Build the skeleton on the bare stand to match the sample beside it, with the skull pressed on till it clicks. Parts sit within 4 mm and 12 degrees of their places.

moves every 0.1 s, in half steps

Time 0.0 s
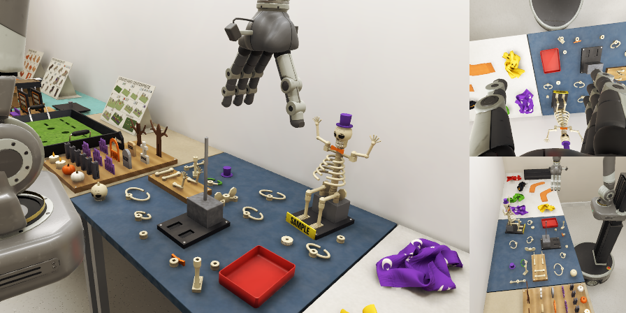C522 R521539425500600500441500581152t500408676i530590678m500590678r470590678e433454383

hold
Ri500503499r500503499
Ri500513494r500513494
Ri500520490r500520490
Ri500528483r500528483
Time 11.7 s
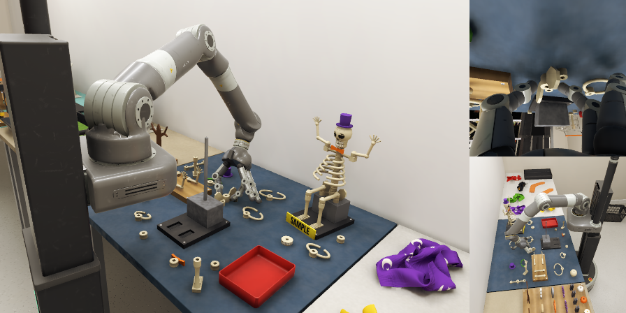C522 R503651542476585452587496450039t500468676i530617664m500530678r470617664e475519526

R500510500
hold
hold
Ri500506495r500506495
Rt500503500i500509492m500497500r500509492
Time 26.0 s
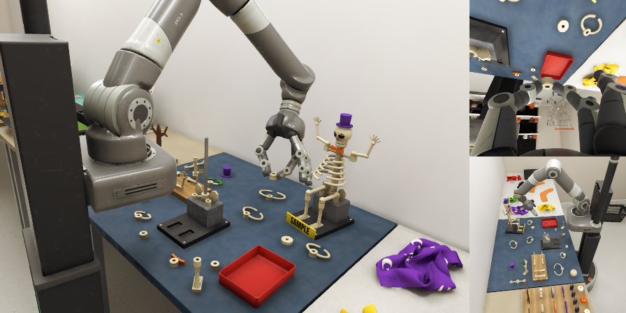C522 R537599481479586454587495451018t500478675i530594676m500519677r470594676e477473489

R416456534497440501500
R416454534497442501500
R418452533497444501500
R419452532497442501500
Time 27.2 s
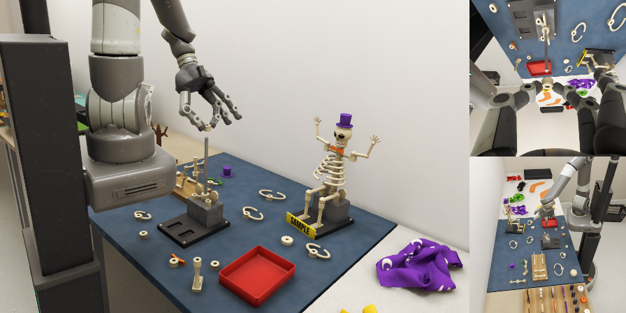C522 R486572503535586463579495561018t500478675i530594676m500519677r470594676e445453453

R500516500t500511496m500483494
R500504500t500510496m500485494
Rt500505498i500499501m500493497r500499501
Rm500492497r500499500
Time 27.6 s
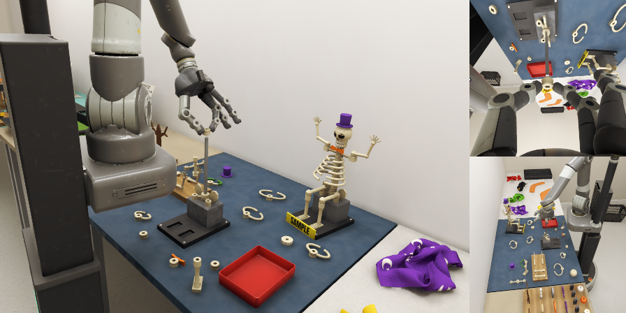C522 R485575503535586462579495561018t500477675i530594676m500519678r470594676e445453455

R502502501497500501500
R502506501495498502500
R499508502495498502500
R499510502
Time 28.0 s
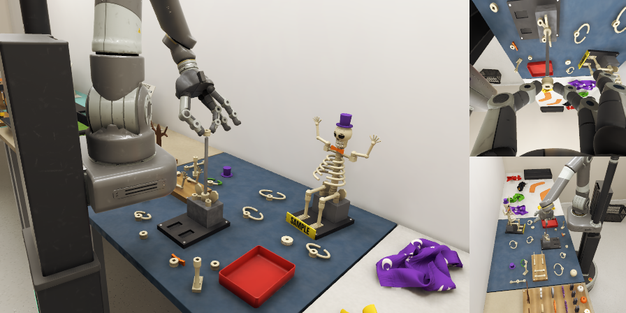C522 R485576503534585460579498562019t500477675i530594677m500519677r470593676e445454458

R500510500
R501508498
R500508500
R500510500
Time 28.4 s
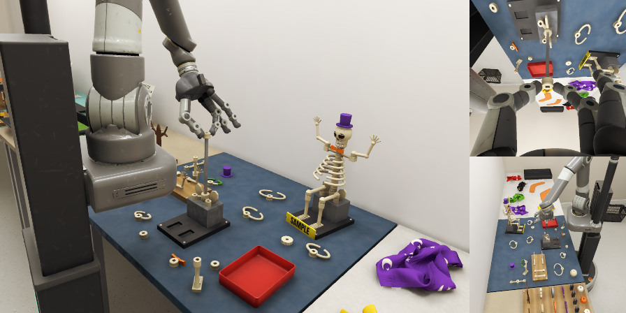C522 R485578503534585460579498562019t500477675i530594677m500519677r470593676e445454459

R500508500
R500504500
hold
hold
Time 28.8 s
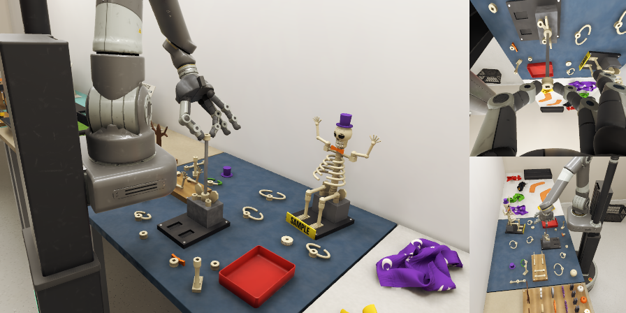C522 R486580503534585460579498562019t500477675i530594677m500519677r470593676e445454460

R500534500
R500570500
R499592502t500507497i500501499m500489496r500501500
R499600502t500509497m500487496
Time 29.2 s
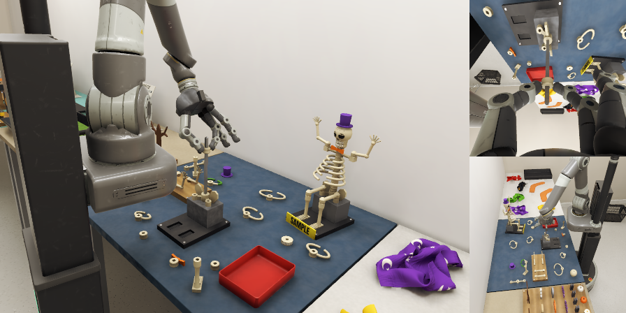C522 R486590503534585459579498562019t500477675i530594677m500519677r470593676e445457472

R500604500t500511496m500485494
R500602500t500512496m500483493
R500594500t500513495m500481492
R500582500t500514495m500480492
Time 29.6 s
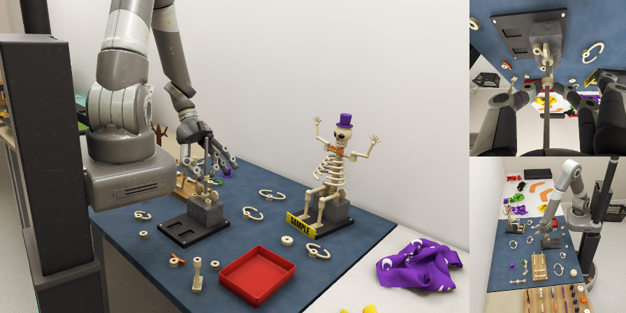C522 R486616503534584459579498562018t500478675i530594676m500519677r470594676e445468493

R500560500
R500538500
R500516500
R500504500t500511496m500483494
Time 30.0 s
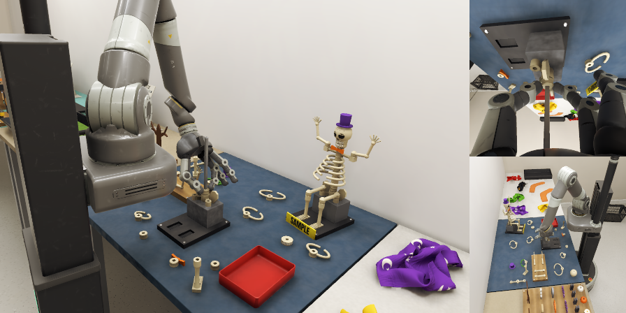C522 R486625503534585459579498562018t500478675i530594676m500519677r470594676e445474501

Rt500507498i500499501m500490497r500499500
Rt500505498m500492497
Rt500504499m500494498
Rt500502499i500500499m500498499r500501500
Rt500499500m500501500
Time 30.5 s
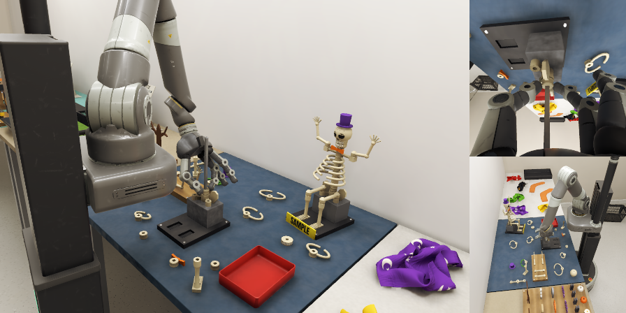C522 R486625503534585460579498562020t500477675i530593677m500520678r470594676e445474501

Rt500498500i500501499m500502500
Rt500497500m500503500
Rt500496500m500504500
Rt500494500i500513494m500506500r500515492
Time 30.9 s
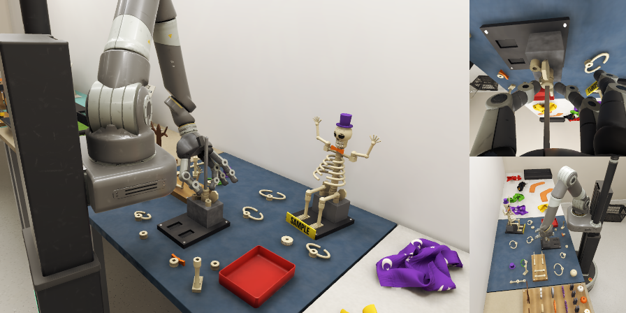C522 R486625503534585460579498562027t500473675i530595676m500524678r470595676e445474501

Ri500517491m500506500r500520489
Ri500520488r500520488
Ri500518488r500516489
Rr500511491
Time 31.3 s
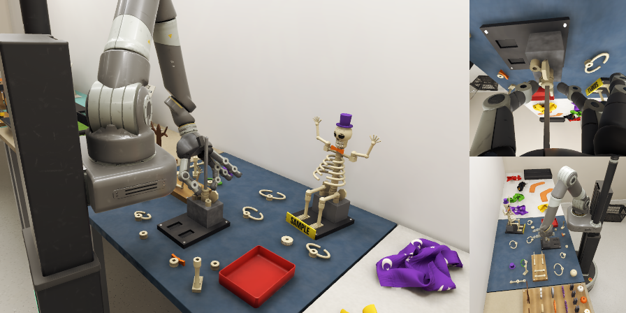C522 R486625503534585460579498562036t500469675i530620661m500529678r470619662e445474501

R500498500i500508494r500507494
R499496502r500503497
R494478508i500502498r500503497
R487456516r500505496
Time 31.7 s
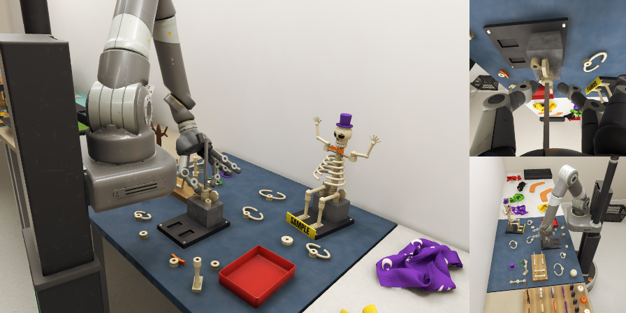C522 R485622505534585460579498562036t500469675i530624658m500529678r470620661e445473499

R479430523501496498500
R475410525501492498500
R475396521501490498500r500501499
R479392514501490498500
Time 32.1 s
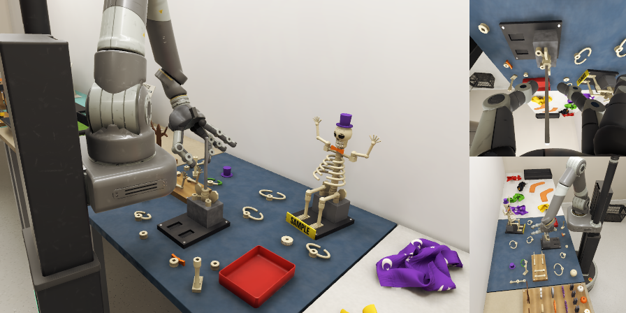C522 R479601510537585464574495567036t500469675i530624657m500529678r470625657e443462483

R485390499498492499500
R492392482498492499500
R498406470
R503422465
